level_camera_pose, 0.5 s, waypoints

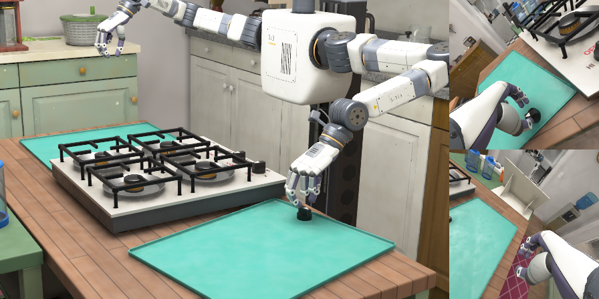R -368 364 2218, 0 100 0, -85 0 -52, 21, tips 15 28 124, 24 65 125, 6 65 125, -10 41 65, -21 39 60. L 194 575 1464, 0 100 0, 85 0 52, 29, tips 15 -25 125, 24 -70 125, 7 -69 125, -10 -40 66, -21 -39 59. Base. Camera 628, 0 30 95, 100 -1 0
R408591804500600500415500448021t500500500i500500500m500500500r500500500l500500500 L548644616500600500585500552029t500500500i500500500m500500500r500500500l500500500 B500500500

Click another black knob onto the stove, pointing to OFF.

Rr500500499 L548649616500600500585500552012t500490500i500508500m500510500
